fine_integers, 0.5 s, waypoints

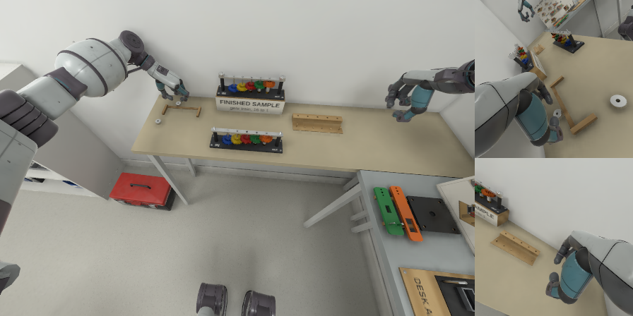R 684 -397 197, -1 0 -100, 100 4 -1, 11, tips 24 36 133, 26 80 135, 9 54 93. L 829 389 27, 9 -4 -100, 3 100 -3, 19, tips 24 -31 133, 25 -86 135, 9 -54 93. Base. Camera 205 11 577, 53 8 -84, 15 -99 0
68367,-39701,19688,-21705,-22611,49,1126,2398,3575,13305,2608,8044,13544,856,5440,9278,82866,38911,2749,509,30485,-533,1894,2413,-3071,13315,2539,-8572,13473,888,-5437,9273,0,0,0

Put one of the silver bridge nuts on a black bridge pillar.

68347,-39685,19680,-21710,-22535,76,1175,2406,3574,13332,2613,8034,13541,856,5467,9209,83104,38895,-204,504,30491,-527,1811,2427,-3127,13340,2541,-8576,13469,889,-5442,9198,57,-47,-2
